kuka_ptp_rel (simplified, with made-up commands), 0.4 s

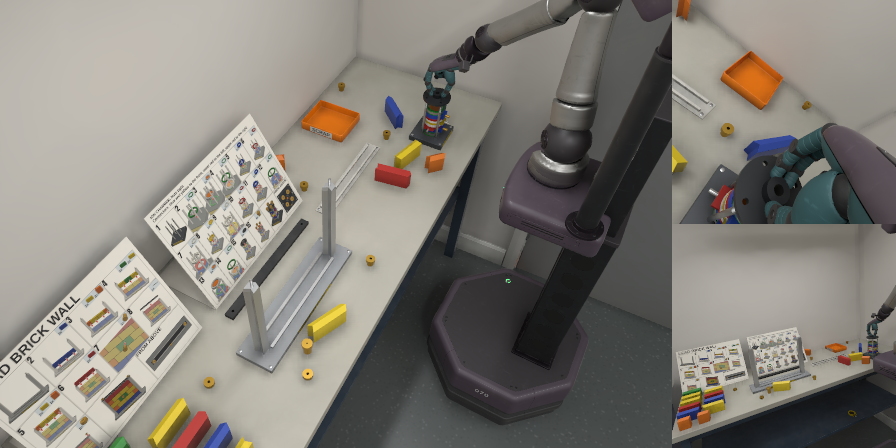R joints 61 17 33 119 36 18 -66, 463 -163 171, 0 0 -100, 100 3 0, 19, tips 15 29 124, 24 63 126, 7 62 125, -10 43 56, -22 42 51. Torso joints 689. Base. Camera -4 1250 1258, 33 -56 -76, -86 -51 0

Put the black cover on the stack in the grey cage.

PTP_REL {A1 -0.03, A2 -0.06, A3 0.05, A4 0.12, A5 0.10, A6 -0.09, A7 -0.02}
GRIP(4.0)
